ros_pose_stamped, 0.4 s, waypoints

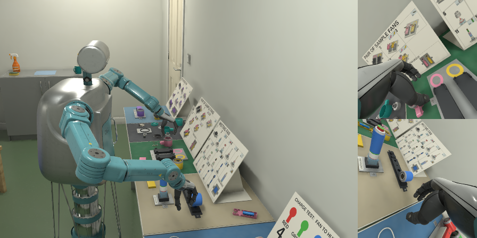R 481 -301 133, 0 0 -100, 71 70 0, 44, tips 15 17 124, 23 76 125, 6 76 125. L 400 482 126, 0 0 -100, -93 -38 0, 50, tips 15 -14 125, 24 -79 125, 7 -80 125. Base. Camera 440 -1494 920, 1 94 -34, 100 0 2
right_pose: {position: {x: 0.4812, y: -0.3006, z: 0.1333}, orientation: {x: -0.387, y: -0.922, z: 0.001, w: 0.000}}
right_gripper: {position: 0.0443}
right_thumb: {thumb_x: 0.0151, thumb_y: 0.0169, thumb_z: 0.1242}
right_index: {index_x: 0.0235, index_y: 0.0762, index_z: 0.1253}
right_middle: {middle_x: 0.0063, middle_y: 0.0763, middle_z: 0.1253}
left_pose: {position: {x: 0.4002, y: 0.4824, z: 0.1260}, orientation: {x: -0.830, y: 0.558, z: -0.001, w: 0.001}}
left_gripper: {position: 0.0501}
left_thumb: {thumb_x: 0.0154, thumb_y: -0.0142, thumb_z: 0.1247}
left_index: {index_x: 0.0240, index_y: -0.0790, index_z: 0.1253}
left_middle: {middle_x: 0.0067, middle_y: -0.0796, middle_z: 0.1254}
base: {forward: 0.0000, left: 0.0000, turn_left: 0.000}

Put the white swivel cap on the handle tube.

right_pose: {position: {x: 0.4814, y: -0.3007, z: 0.1332}, orientation: {x: -0.387, y: -0.922, z: 0.002, w: 0.000}}
right_gripper: {position: 0.0445}
right_thumb: {thumb_x: 0.0152, thumb_y: 0.0164, thumb_z: 0.1242}
right_index: {index_x: 0.0237, index_y: 0.0767, index_z: 0.1253}
right_middle: {middle_x: 0.0063, middle_y: 0.0755, middle_z: 0.1252}
left_pose: {position: {x: 0.3888, y: 0.6340, z: 0.1022}, orientation: {x: -0.882, y: 0.471, z: -0.001, w: 0.001}}
left_gripper: {position: 0.0500}
left_thumb: {thumb_x: 0.0155, thumb_y: -0.0144, thumb_z: 0.1247}
left_index: {index_x: 0.0239, index_y: -0.0787, index_z: 0.1252}
left_middle: {middle_x: 0.0066, middle_y: -0.0804, middle_z: 0.1254}
